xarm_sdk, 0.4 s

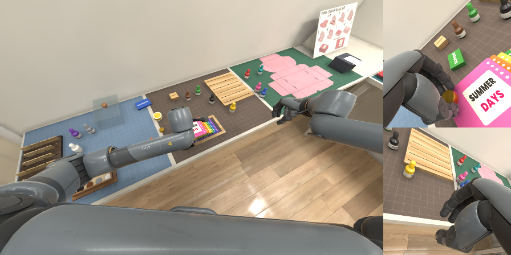R 521 -336 153, 0 1 -100, 100 7 0, 21, tips 17 28 123, 25 66 125, 6 66 124, -13 40 67. L 509 79 83, 4 0 -100, -94 -34 -3, 21, tips 16 -27 124, 25 -65 125, 6 -65 125, -13 -40 66. Base. Head 4 56. Camera 121 4 639, 56 4 -83, 7 -100 0
right.set_servo_cartesian([520.8, -336.1, 153.5, 179.9, -0.7, 94.3])
right.set_gripper_position(187)
right.move_thumb(16.6, 28.2, 123.0)
right.move_index(25.2, 65.7, 124.7)
right.move_middle(5.6, 66.0, 124.3)
right.move_ring(-13.1, 40.4, 66.7)
left.set_servo_cartesian([509.3, 79.1, 83.4, -178.1, -0.6, -69.9])
left.set_gripper_position(190)
left.move_thumb(16.3, -27.1, 123.6)
left.move_index(25.1, -64.8, 124.9)
left.move_middle(5.6, -65.3, 124.7)
left.move_ring(-13.1, -40.1, 66.3)
base.move(0.0, 0.0, 0.0)
head.move(3.9, 56.0)

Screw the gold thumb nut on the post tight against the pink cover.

right.set_servo_cartesian([520.7, -335.4, 153.7, 179.9, -0.7, 94.3])
right.set_gripper_position(188)
right.move_thumb(16.7, 28.1, 123.1)
right.move_index(24.9, 65.7, 124.7)
right.move_middle(5.6, 66.7, 124.2)
right.move_ring(-13.1, 40.4, 66.8)
left.set_servo_cartesian([508.7, 80.1, 81.2, -178.1, 0.1, -76.9])
left.set_gripper_position(42)
left.move_thumb(17.8, -39.6, 120.9)
left.move_index(25.2, -59.4, 123.1)
left.move_middle(5.6, -61.1, 122.8)
left.move_ring(-13.1, -40.1, 61.6)
